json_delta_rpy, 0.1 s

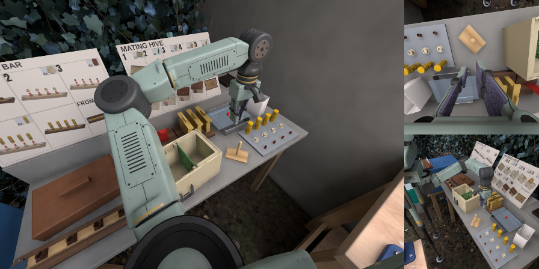R 623 -270 182, 0 1 -100, -15 99 1, 18. Base. Camera 234 -21 548, 66 -18 -73, -26 -96 0

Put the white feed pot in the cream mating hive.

{"base": {"forward": 20.8, "left": -11.5, "turn_left": -2.0}}
